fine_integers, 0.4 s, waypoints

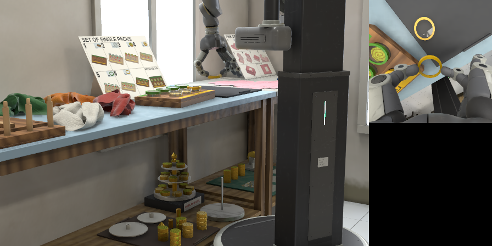R 428 88 97, -1 -7 -100, -18 -98 7, 49, tips 0 -39 159, 30 107 171, 0 34 161, -30 100 173. Base. Camera -1518 1248 277, 87 -45 -17, -46 -89 -1
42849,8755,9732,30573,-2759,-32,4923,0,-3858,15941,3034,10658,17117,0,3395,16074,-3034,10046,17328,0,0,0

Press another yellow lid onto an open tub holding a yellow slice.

36631,21653,9661,30331,-2896,-111,3382,0,-3384,15743,3034,11106,16788,0,2743,15856,-3034,10056,17319,-9,7,-4
